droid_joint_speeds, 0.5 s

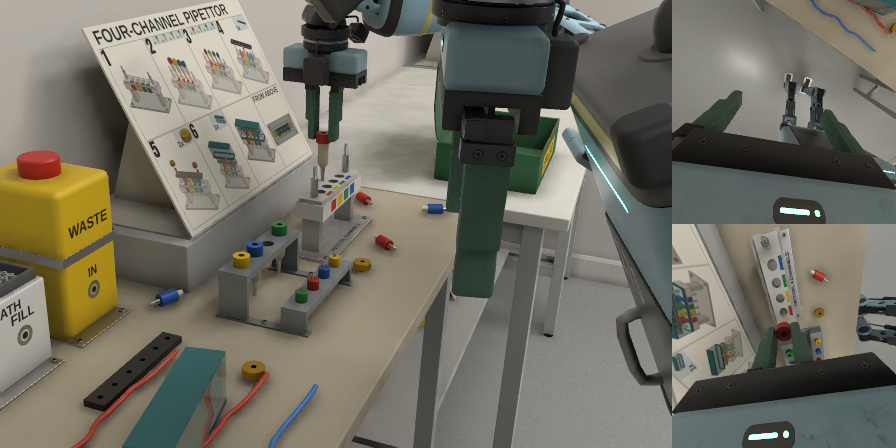R joints 146 74 -111 100 -81 98 -51, 454 -467 184, -1 -1 -100, -97 25 0, 20. L joints 7 129 60 129 -40 90 -114, 291 222 325, 0 0 -100, 0 -100 0, 110. Torso joints 415. Base. Camera 330 660 502, 8 -92 -38, -99 -10 4

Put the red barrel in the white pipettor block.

[-0.05, 0.01, -0.01, 0.02, -0.02, -0.06, 0.01, 1.00, 0.00, 0.00, 0.00, 0.00, 0.00, 0.00, 0.00, 0.00, 0.000, 0.000, 0.000, 0.000]
